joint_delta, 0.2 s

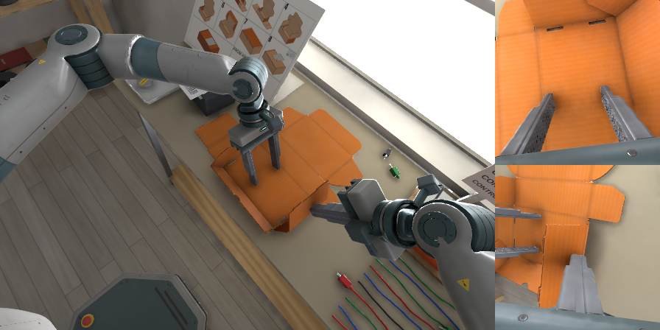R joints 115 37 -112 93 -53 61 49, 646 -107 98, 2 47 -88, -5 -88 -47, 0. L joints 91 31 -86 89 105 -74 -37, 658 55 19, -2 -42 -90, -100 5 0, 69. Torso joints 605. Base. Camera 389 -88 601, 37 29 -88, 74 -67 9

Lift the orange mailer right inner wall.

R493509496482501511473500 L495498496500494506501499 B500500500
